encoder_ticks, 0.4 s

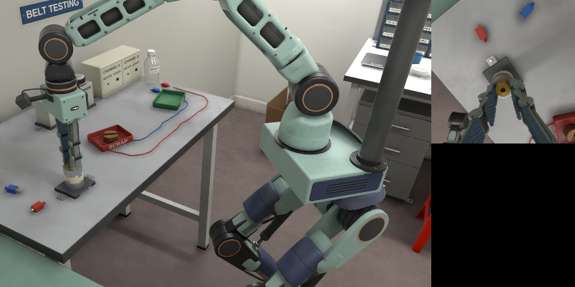R joints 17 42 15 78 -11 62 -26, 611 -69 88, 0 1 -100, 45 -89 0, 24. Torso joints 221. Base. Camera 577 816 659, -30 -80 -52, -95 31 6
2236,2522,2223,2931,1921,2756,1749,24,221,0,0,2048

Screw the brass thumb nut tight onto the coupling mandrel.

2183,2514,2137,2928,1986,2754,2080,18,221,0,0,2048
